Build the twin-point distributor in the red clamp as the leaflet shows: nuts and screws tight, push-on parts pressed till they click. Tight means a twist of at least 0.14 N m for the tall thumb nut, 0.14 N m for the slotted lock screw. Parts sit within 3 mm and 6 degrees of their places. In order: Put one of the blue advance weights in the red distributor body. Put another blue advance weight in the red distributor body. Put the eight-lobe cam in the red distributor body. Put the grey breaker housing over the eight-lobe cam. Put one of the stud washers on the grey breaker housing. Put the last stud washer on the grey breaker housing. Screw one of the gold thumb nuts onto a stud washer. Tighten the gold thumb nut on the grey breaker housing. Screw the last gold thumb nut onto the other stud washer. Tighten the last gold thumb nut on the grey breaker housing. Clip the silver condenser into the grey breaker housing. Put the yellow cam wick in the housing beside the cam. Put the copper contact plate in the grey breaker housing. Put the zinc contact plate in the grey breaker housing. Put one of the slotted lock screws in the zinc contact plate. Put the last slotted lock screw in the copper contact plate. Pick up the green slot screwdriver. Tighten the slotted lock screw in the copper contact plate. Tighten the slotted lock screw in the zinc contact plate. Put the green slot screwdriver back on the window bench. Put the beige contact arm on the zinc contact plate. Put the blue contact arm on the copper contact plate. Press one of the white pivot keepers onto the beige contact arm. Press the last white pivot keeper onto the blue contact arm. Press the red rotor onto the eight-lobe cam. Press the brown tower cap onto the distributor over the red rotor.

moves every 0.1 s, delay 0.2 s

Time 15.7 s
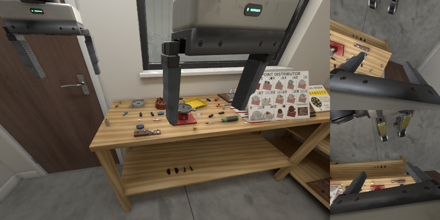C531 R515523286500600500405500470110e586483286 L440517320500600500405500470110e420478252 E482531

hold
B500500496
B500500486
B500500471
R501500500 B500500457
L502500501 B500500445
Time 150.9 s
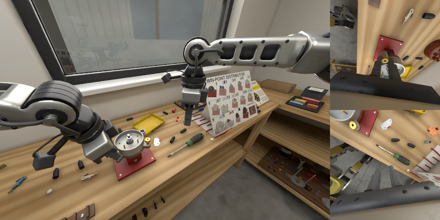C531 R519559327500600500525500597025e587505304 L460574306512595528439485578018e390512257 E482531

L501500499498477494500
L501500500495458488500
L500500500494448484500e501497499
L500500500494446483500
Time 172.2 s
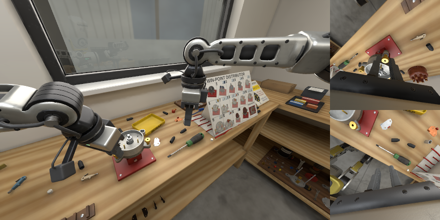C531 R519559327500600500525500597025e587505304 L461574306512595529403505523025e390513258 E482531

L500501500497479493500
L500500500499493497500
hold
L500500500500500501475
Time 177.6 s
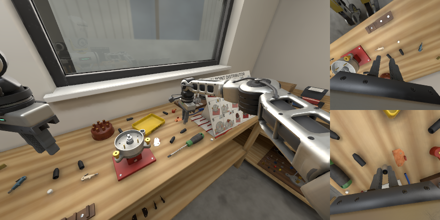C531 R528597381500600499470501595016e563531319 L424559297500600500401500517025e380511240 E482531

R469473472500487500500
R464474469500486500500e498479497
R463475467500485500500
R463476467500485500500
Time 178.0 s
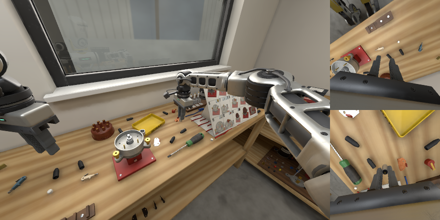C531 R519587373500600500458500591016e565524318 L424559297500600500401500517025e380511240 E482531

R463478467499485500500
R462480467499486500500
R461482466500486500500
R461484465500485500500
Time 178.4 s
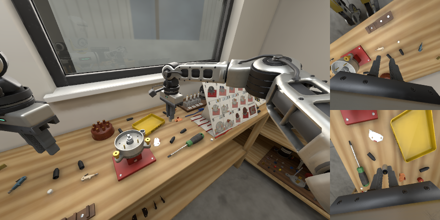C531 R504577359500600500440500580016e562517317 L424560297500600500401500517025e380511240 E482531

R462487465500485500500
R465490469499485500500e478491497
R470493474499486500500
R477498480500491500500
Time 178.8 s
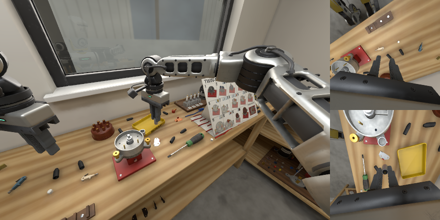C531 R487570345500600500424500565016e553513317 L424560297500600500401500517025e380511240 E482531

R483501485
R490502491
R496501497499500501500
hold
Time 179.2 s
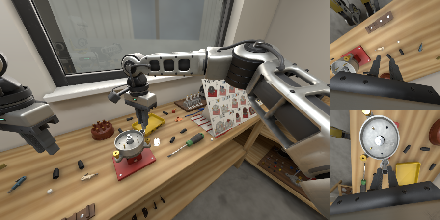C531 R477568336501600500416500554016e546510316 L424559297500600500401500517025e380511240 E482531

R501500501
hold
hold
R500502500
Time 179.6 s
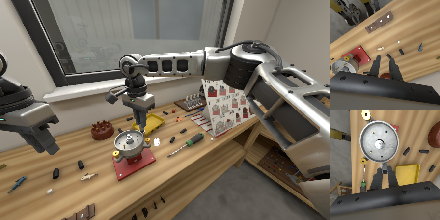C531 R476568335500600499416500554016e545511316 L424559297500600500401500517025e380511240 E482531

R500504500501500499500
R500508500
R500510500
R500512500
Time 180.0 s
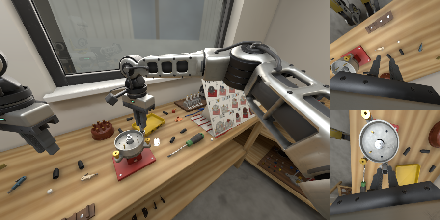C531 R476569335501600500416500554016e545511316 L424559297500600500401500517025e380511240 E482531

R500511500
R500510500
R500509500
R501513500
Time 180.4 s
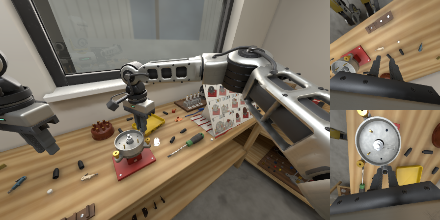C531 R476574335500600500416500554016e545513317 L424559297500600500401500517025e380511240 E482531

R501516500
R500516500
hold
hold
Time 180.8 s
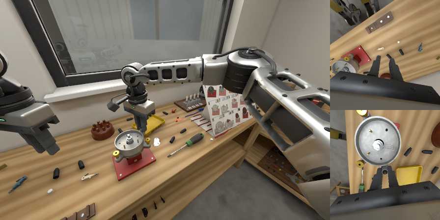C530 R475574335500600501416499554016e545514317 L424559297500600500401500517025e380511240 E482531

hold
R500509500
R500505500
R500500500
R500497500
R500496500
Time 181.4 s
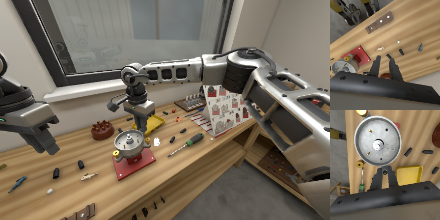C531 R476574335500600501416500554016e545514317 L424559297500600500401500517025e380511240 E482531

hold
hold
R500496500500500500510
hold
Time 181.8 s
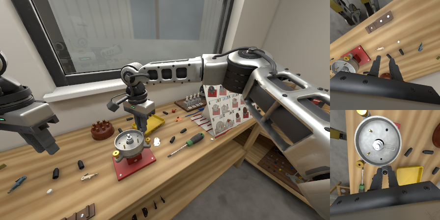C531 R476574335501600500416500554016e545513317 L424559297500600500401500517025e380511240 E482531

hold
hold
R502494499500501500500 L500500500
R506482498500502500500
R518477496500506500500
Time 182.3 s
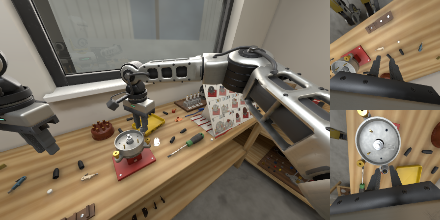C531 R476573335500600501416500554026e545513317 L424559297500600500401500517025e380511240 E482531

R535485492499512500500e536486495
R547492490500517500500
R551494489500519500500
R551494488500519500500
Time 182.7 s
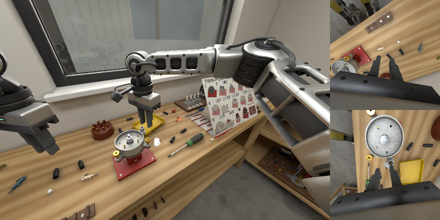C531 R484566333500600500421500562026e554509315 L424559297500600500401500517025e380511240 E482531

R551495488499518500500
R552495489499518500500
R552495489499518499500
R551494489500518499500e545504475
